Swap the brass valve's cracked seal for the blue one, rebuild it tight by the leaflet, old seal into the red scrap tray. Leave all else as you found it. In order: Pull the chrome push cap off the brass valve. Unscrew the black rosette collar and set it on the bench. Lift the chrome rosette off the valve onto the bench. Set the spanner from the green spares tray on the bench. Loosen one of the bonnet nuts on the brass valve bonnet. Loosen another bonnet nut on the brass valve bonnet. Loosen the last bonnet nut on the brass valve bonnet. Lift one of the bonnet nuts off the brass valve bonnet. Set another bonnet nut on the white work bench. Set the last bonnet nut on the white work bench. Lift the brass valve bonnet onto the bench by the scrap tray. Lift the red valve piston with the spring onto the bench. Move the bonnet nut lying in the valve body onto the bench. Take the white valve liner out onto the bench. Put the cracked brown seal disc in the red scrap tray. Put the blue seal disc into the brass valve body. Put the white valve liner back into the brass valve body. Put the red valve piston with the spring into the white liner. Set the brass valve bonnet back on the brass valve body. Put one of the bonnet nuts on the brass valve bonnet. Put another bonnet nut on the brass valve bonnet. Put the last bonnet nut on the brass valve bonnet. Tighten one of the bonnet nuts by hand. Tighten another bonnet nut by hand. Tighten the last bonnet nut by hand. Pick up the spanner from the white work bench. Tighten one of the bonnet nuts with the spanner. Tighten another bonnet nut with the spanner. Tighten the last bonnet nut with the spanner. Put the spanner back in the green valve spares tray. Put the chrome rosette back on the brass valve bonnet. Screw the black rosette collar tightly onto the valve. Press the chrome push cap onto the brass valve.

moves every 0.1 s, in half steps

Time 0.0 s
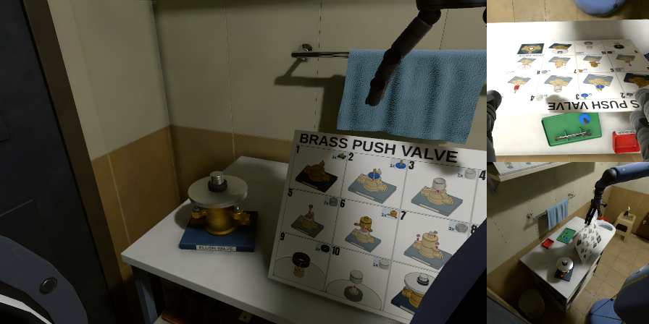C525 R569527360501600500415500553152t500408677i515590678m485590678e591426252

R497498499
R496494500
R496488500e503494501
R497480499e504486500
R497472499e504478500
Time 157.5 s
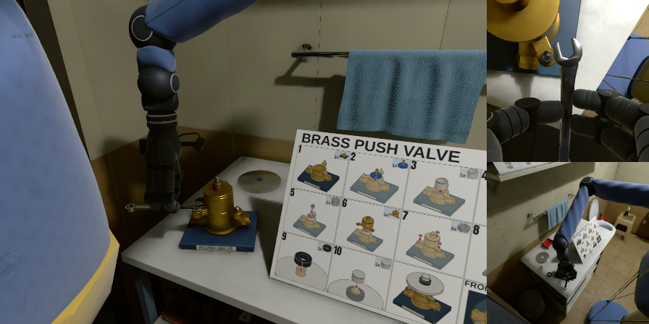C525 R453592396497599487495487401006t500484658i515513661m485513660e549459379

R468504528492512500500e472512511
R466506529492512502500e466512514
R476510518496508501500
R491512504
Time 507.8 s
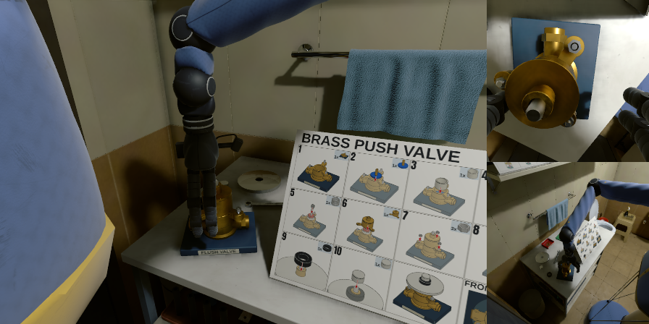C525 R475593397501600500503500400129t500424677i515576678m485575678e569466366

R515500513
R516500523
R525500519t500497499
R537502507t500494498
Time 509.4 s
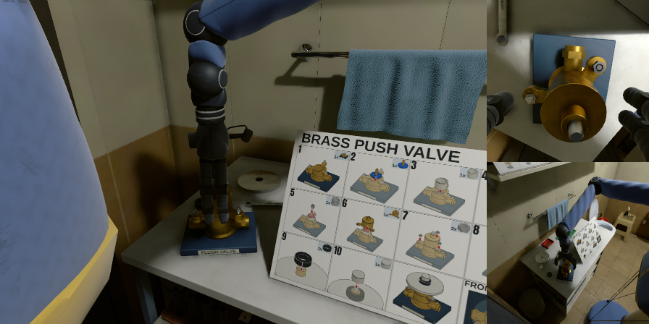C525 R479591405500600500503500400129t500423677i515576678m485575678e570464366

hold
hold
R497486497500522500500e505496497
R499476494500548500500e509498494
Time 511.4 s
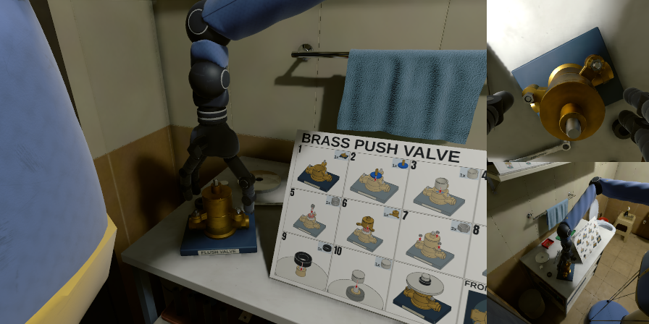C525 R480591403500600500413500548130t500423676i515576678m485575678e572464364

hold
hold
R479500534
R464504562
R469504541
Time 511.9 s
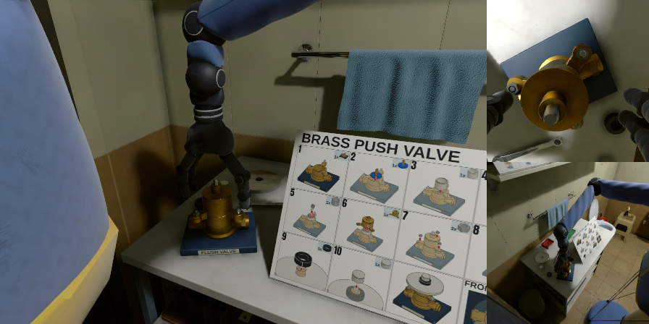C525 R477592410499600499412500548130t500423676i515576678m485575678e567465368

R487502499
R506500476502500500500
R513498470
R500500465
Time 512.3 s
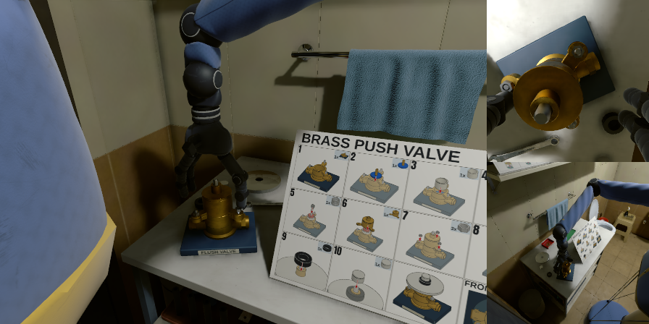C525 R477592408500600500412500547128t500425677i515576678m485575678e568465367

R481500465t500498500e498504500
R467500483
R463498501
R467496498t500508502
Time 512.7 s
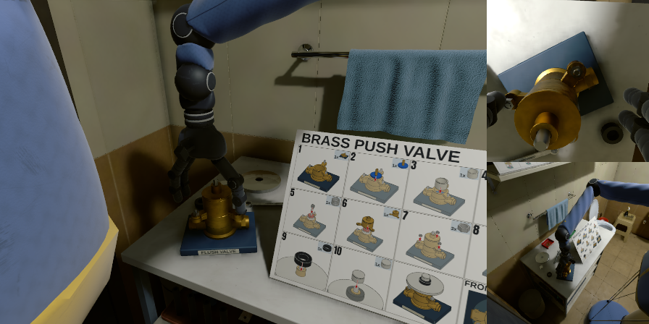C525 R473592404501600500412501548139t500414674i515576678m485575678e566466369

R483494490t500512503
R529492491t500511503
R563488503t500504501
R536496537t500499500
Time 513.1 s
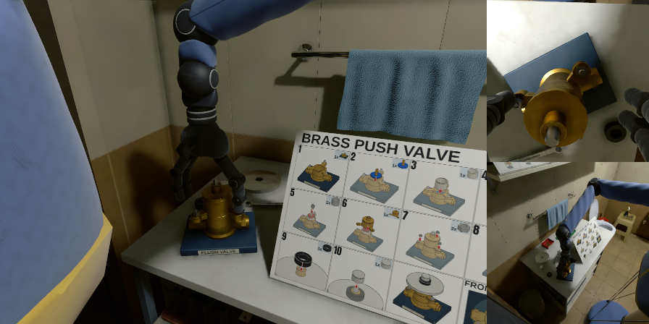C525 R477590403500600500412500548127t500426677i515576678m485575678e570465366

R488510559t500498499e472504519
R470510536t500497499
R482504502
R503500477
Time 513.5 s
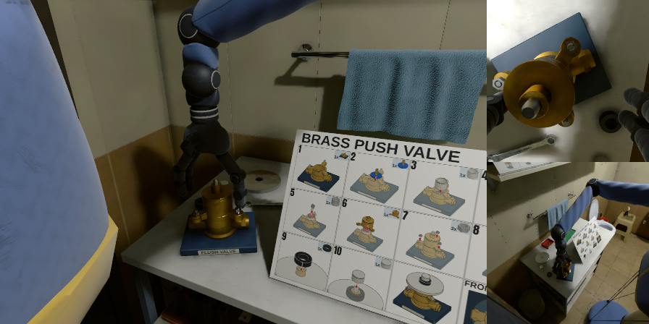C525 R475593411500600499412500548129t500423677i515576678m485575678e566465369

R513496468
R503498462
R483500463t500495499
R467502481
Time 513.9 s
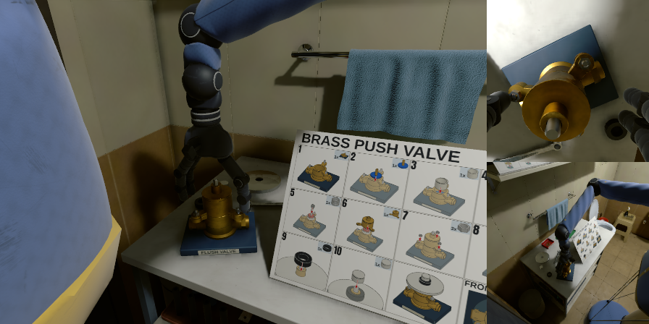C525 R476592404500600500412500547134t500419675i515576678m485575678e568466367

R461500501
R467496500t500507502
R485494489t500511503
R531492490t500511503e532488480
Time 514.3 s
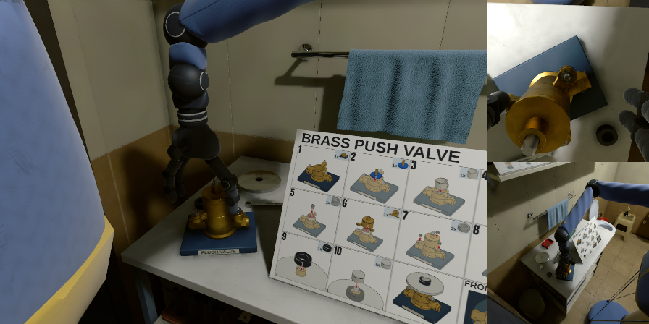C525 R471592403501600500412501548131t500421676i515576678m485575678e565467369

R563488503t500504501
R533494535t500500501
R485510557t500498500
R470510538
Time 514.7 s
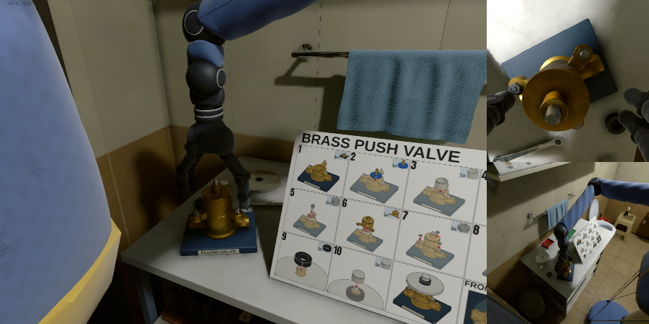C525 R477592409499600500412500548129t500424677i515576678m485575678e567465368

R482504502t500499499
R503498477
R513498470
R503498462
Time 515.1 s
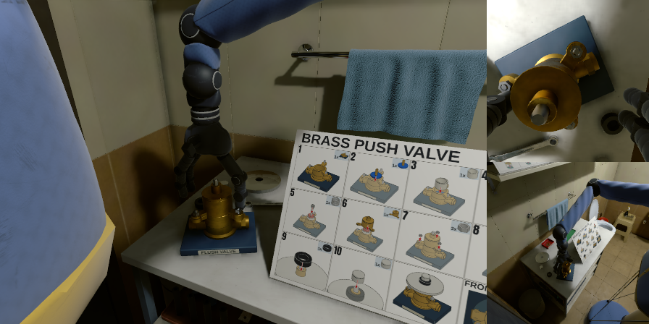C525 R477592409500600500412500547125t500428677i515576678m485575678e568465367

R484500461t500494499
R466502478t500498500
R461500501
R467496500t500506502e484502510
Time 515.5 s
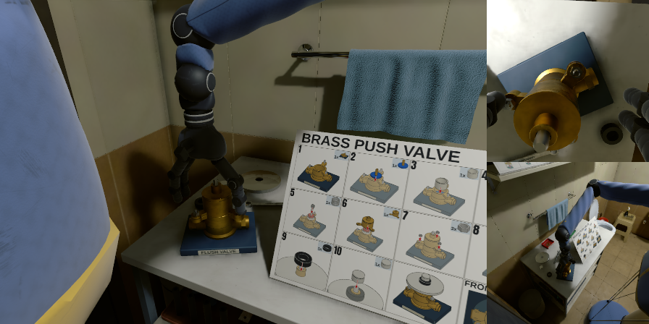C525 R473592404500600500412501548139t500414674i515576678m485575678e566467369

R485494489t500511503
R527492491t500510503
R561488497t500504501
R553488499
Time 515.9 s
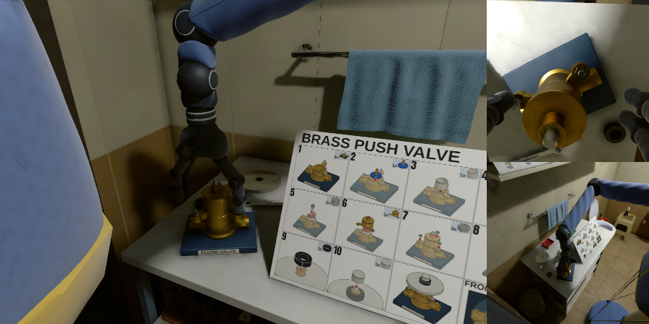C525 R477591403500600500412500548128t500425677i515576678m485575678e570465366

R522494499t500499499
hold
R494498501
Rt500499500
